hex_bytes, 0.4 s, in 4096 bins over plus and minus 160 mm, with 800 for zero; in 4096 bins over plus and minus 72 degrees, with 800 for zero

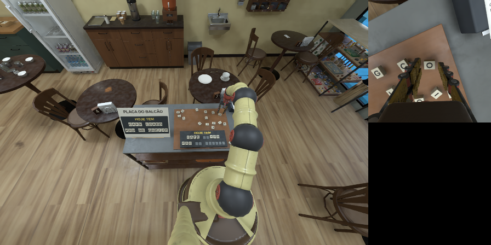R 370 998 715, 0 100 0, 94 0 -33, 40. Base. Head -2 59. Camera 1069, 0 86 51, 100 0 0

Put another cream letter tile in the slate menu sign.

8097FC93C7F880580EB30800800800800800
